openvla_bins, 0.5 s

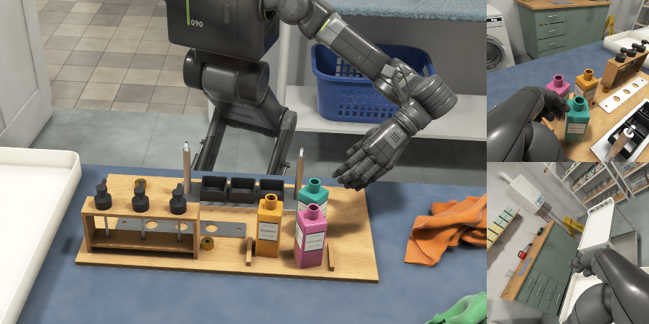R -418 -436 1259, 15 72 -68, -98 19 -2, 96, tips 15 -12 123, 21 106 124, 4 106 125, -13 107 122, -28 104 102. L 215 3 1305, -61 46 65, 40 -53 75, 76, tips 15 -1 125, 21 -92 126, 4 -92 125, -12 -93 122, -28 -94 107. Base. Camera 933, 3 -81 -59

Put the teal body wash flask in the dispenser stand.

128 128 128 128 128 128 255 128 128 128 128 128 128 128 128 128 128 128 128 128 128 128 118 129 122 130 75 90 201 128 128 128 128 128 128 128 128 128 128 128 128 128 128 128 128 128 128
